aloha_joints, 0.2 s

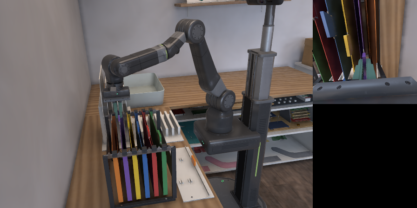R joints -24 37 61 0 82 115, 605 176 291, 0 0 -100, 100 -1 0, 7. Torso joints 425. Base. Camera 592 1194 766, -14 -91 -40, -98 17 -5
[-0.426, 0.640, 1.065, -0.001, 1.434, 2.007, 0.06, 0.425, 0.000, 0.000, 0.000]

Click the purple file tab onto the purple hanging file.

[-0.426, 0.641, 1.069, -0.001, 1.428, 2.008, 0.00, 0.425, 0.000, 0.000, 0.000]
